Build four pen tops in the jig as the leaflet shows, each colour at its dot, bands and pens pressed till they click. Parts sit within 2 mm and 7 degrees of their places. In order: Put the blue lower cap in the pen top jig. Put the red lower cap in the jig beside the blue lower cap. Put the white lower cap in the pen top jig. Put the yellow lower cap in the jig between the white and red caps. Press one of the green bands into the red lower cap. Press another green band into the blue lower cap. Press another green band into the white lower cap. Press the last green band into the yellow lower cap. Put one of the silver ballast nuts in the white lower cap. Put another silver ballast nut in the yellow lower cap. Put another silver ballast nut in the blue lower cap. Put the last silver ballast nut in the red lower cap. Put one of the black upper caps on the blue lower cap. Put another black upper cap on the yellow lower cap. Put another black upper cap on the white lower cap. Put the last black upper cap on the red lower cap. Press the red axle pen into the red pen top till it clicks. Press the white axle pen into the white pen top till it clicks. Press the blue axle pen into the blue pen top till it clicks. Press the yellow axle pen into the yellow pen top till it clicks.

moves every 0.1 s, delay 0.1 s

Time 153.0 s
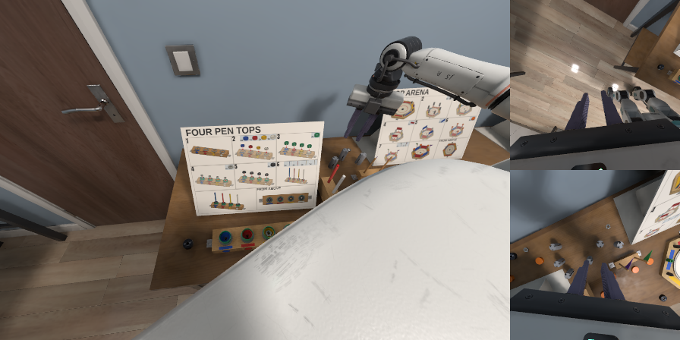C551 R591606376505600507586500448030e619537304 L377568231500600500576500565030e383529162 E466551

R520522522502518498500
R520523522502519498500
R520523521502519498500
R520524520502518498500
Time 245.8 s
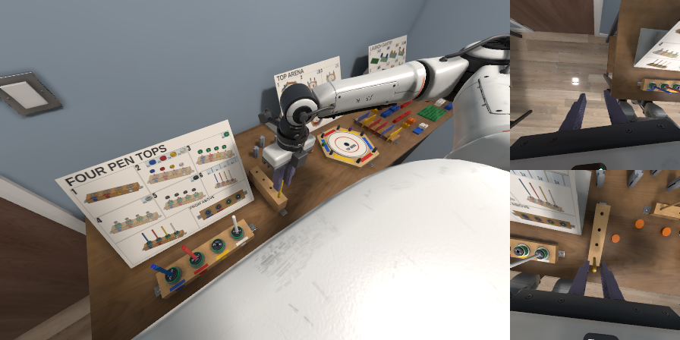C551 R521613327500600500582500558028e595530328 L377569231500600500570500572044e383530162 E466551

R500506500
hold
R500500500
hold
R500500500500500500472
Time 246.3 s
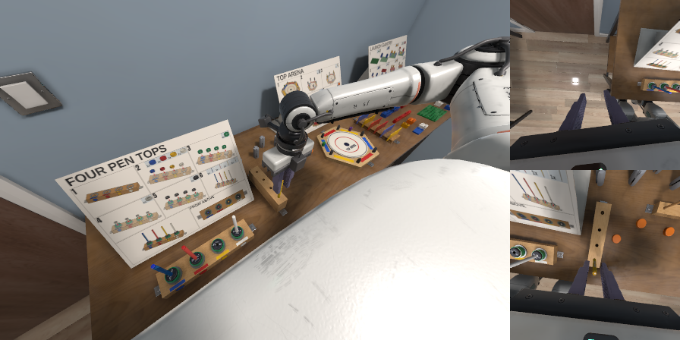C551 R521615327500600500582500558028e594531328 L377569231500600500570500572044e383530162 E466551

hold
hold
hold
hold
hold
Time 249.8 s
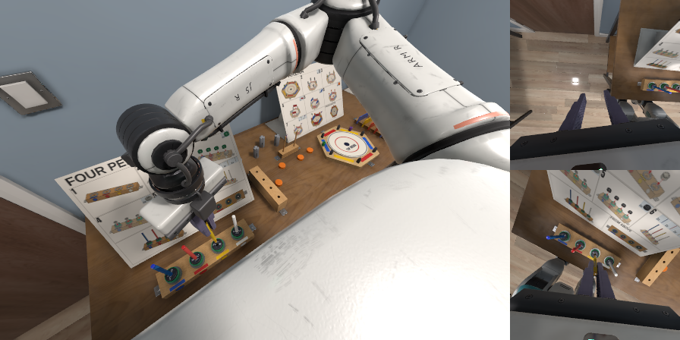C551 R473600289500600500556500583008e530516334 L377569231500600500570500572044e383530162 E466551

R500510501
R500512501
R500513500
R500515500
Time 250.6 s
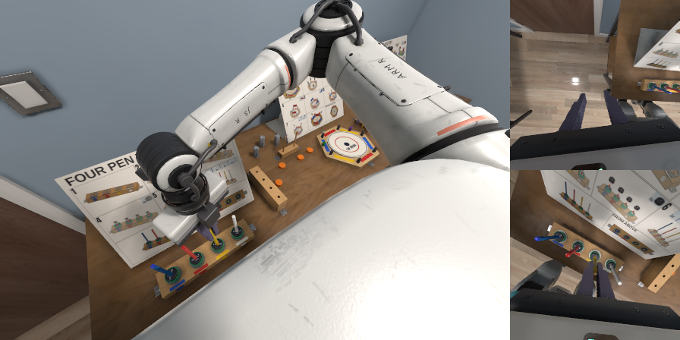C551 R473610289500600500556500583008e528522335 L377568231500600500570500572044e383530162 E466551

R500513500
R500511500
R500513500
hold
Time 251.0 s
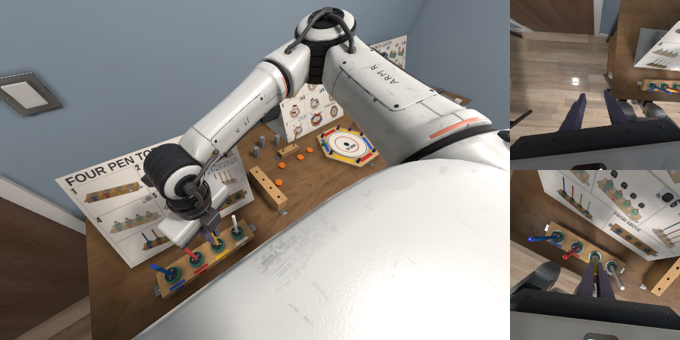C551 R473614289500600501556500583008e527524336 L377569231500600500570500572044e382530162 E466551

hold
hold
hold
R500508501
R500504501
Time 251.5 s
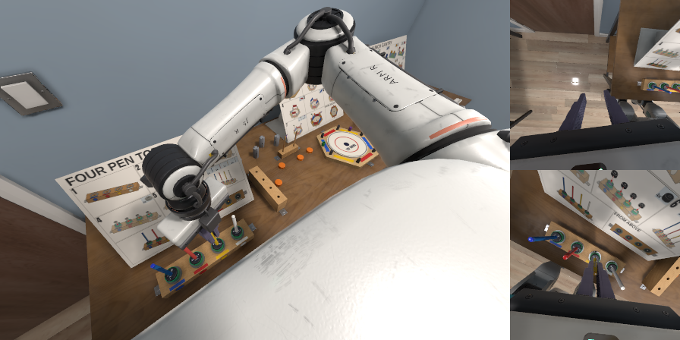C551 R473614289500600501556499583008e527524335 L377569231500600500570500572044e382530162 E466551

R500502500
R500500500500500500520
hold
hold
hold
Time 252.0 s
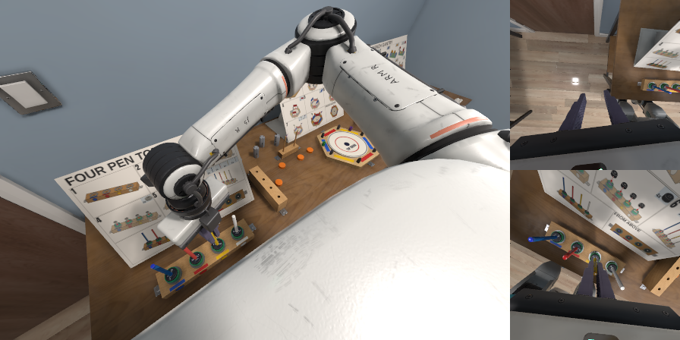C551 R473614289500600500556500583008e528524335 L377568231500600500570500572044e383530162 E466551

hold
hold
hold
hold
hold
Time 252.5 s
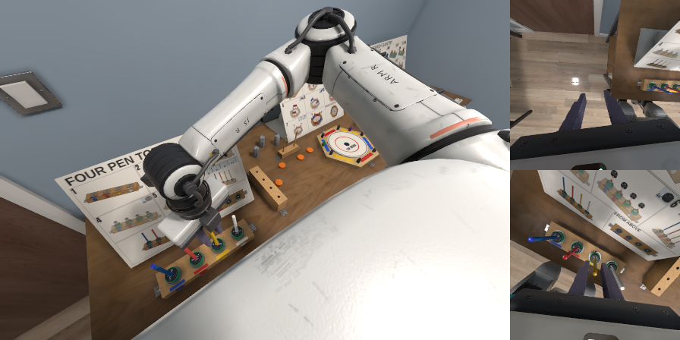C551 R473614289500600500556500583028e528524335 L377568231500600500570500572044e383530162 E466551

hold
R500492500
R501483500500500500540
R503471502500501500540e509481499
R506463505500503500540
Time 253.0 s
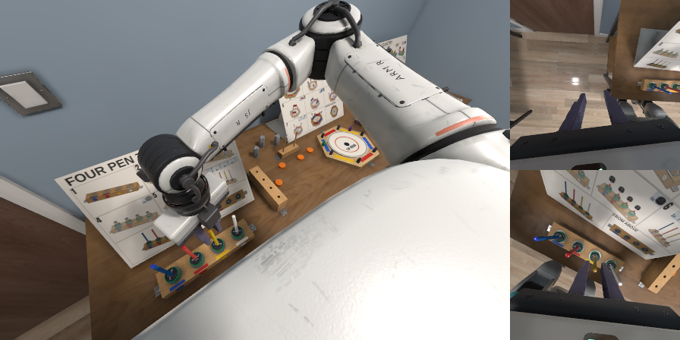C551 R473609289500600500556500583028e529522335 L377568231500600500570500572044e383530162 E466551

R515462511500507500540
R526466519500512500540
R533471525500514500540
R536476528500514499532
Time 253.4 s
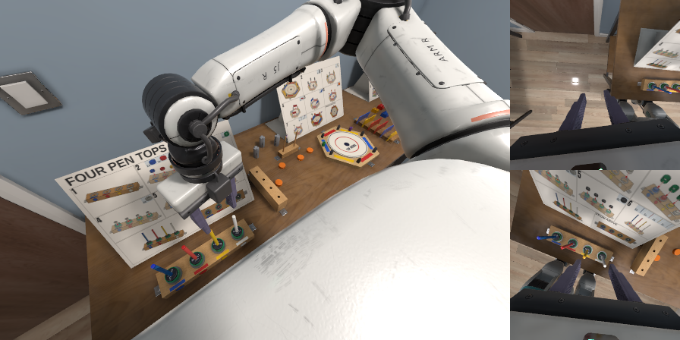C551 R482593295499600500567500574068e541513336 L377569231500600500570500572044e383530162 E466551

R537478529500514499500e554495498
R536479529500513499500e553496494
R532482526500511499500
R527485521500508499500
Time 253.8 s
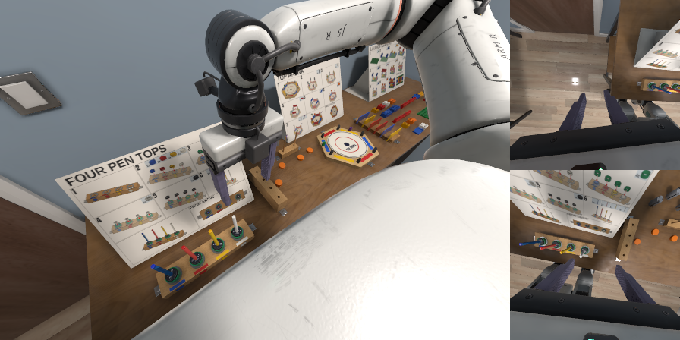C551 R497583308499600500580501560100e565511335 L377569231500600500570500572044e383530162 E466551

R518490515500505499500
R510495509
R505498504
R503499502
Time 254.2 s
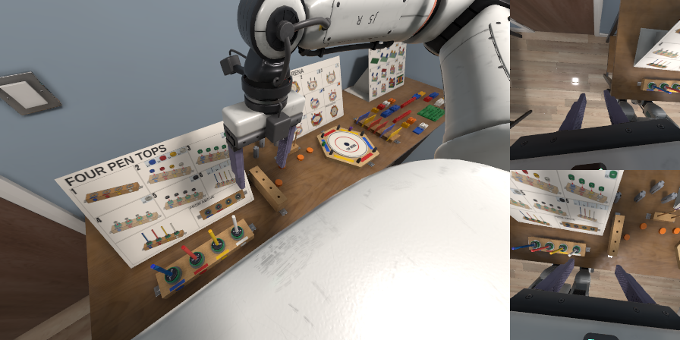C551 R504579313500600500584501554100e577513333 L377569231500600500570500572044e383530162 E466551

R501499501
hold
hold
hold
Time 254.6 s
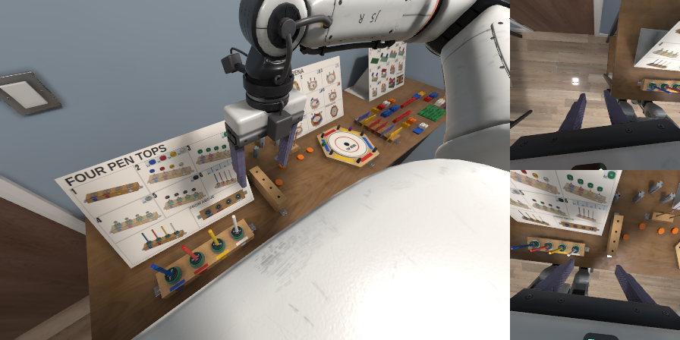C551 R505579314500600500584500554100e577513333 L377569231500600500570500572044e383530162 E466551

hold
hold
hold
hold
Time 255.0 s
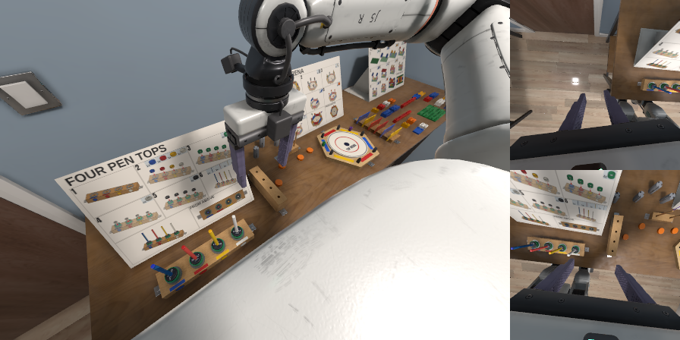C551 R505579314500600500584500554100e577513333 L377569231500600500570500572044e383530162 E466551

hold
hold
hold
hold
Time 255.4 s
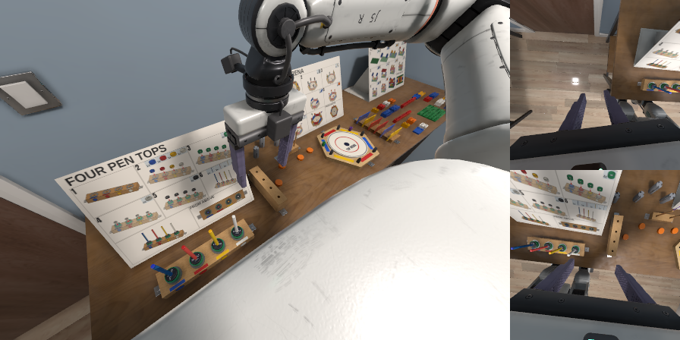C551 R505579314500600500584500554100e577513333 L377569231500600500570500572044e383530162 E466551

done
